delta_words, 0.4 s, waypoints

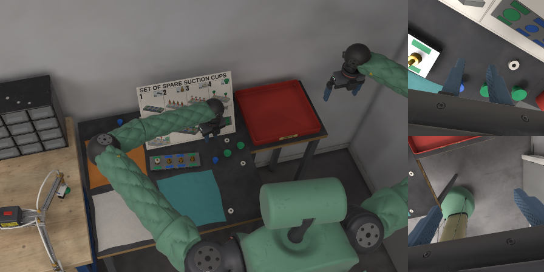R 570 1332 1118, 0 100 0, 97 0 26, 110. L 92 1674 1141, 0 100 0, 86 0 50, 34. Base. Camera 2602, 3 82 57, 100 -4 0

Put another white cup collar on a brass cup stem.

R down 1 tipaway 0 L right 69 down 6 away 29 cw 9 open 1 B500500500
